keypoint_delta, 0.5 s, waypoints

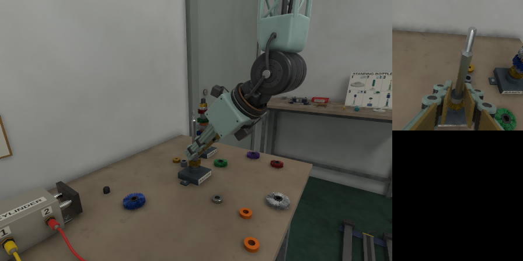R -7 258 599, -51 70 49, 69 0 72, 23. Camera 351, -1 30 95, 100 2 0

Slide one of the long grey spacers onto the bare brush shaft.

R499500500486500483515500514
